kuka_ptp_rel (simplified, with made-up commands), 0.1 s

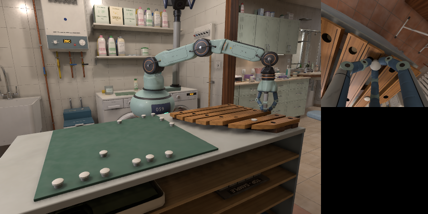R joints -32 67 39 -3 70 32, 594 366 63, 1 0 -100, 100 0 1, 20, tips 0 -16 146, 17 10 146, -15 10 145. Torso joints 317. Base. Camera 1203 -534 294, -88 42 -21, 43 90 -3

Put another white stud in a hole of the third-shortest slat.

PTP_REL {A1 0.04, A2 -0.20, A3 0.57, A4 -0.02, A5 -0.38, A6 -0.01}
GRIP(0.0)
SET_middle({middle_x -1.1, middle_y -0.4, middle_z 0.4})
